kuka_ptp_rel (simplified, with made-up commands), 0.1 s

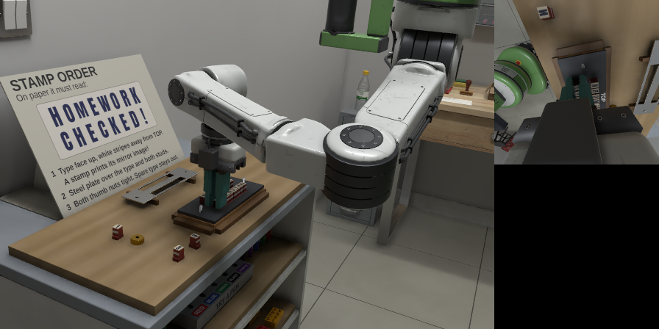R joints -94 73 89 116 -76 -98 -110, 638 219 64, 0 0 -100, 100 0 0, 13. Torso joints 374. Base. Camera 184 1010 487, 42 -84 -35, -88 -47 7

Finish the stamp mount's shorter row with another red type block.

GRIP(27.9)
